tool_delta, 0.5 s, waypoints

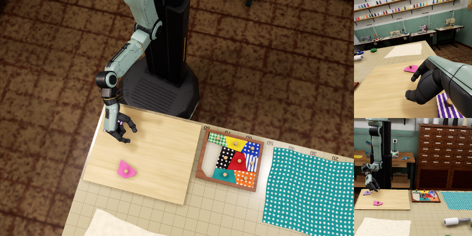R -196 1333 292, 60 71 -37, -52 0 -85, 18, tips 19 30 149, 20 82 150, 8 52 89, -13 49 79. Camera 1411, 1 96 27, 100 -1 0

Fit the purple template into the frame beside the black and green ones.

R419498427504499496501t500500500i500500500m500500500r500500499
